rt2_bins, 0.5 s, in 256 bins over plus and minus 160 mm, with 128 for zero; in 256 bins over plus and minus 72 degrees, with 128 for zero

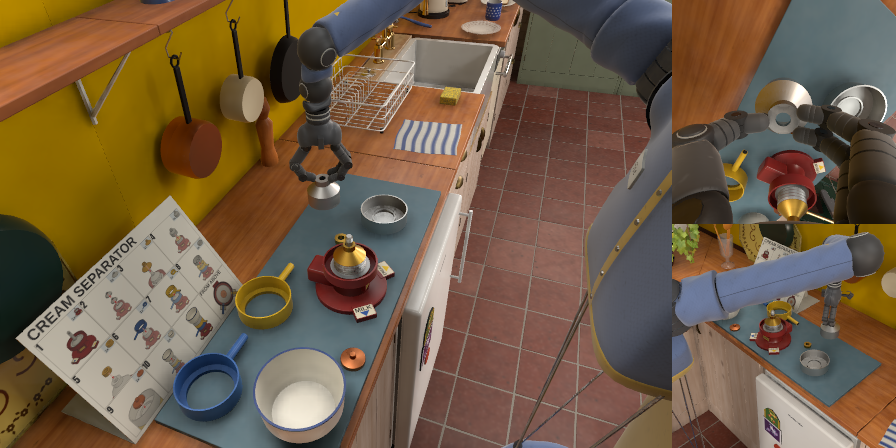R 791 -319 1072, 1 -1 -100, -91 -41 0, 30, tips 0 -29 159, 15 24 160, -15 22 160. Base. Camera 383 686 1819, 27 -72 -64, -95 -31 -5

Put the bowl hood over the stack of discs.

0 89 189 175 128 128 218 230 128 128 128 128 127 127 128 128 128 128 128 128
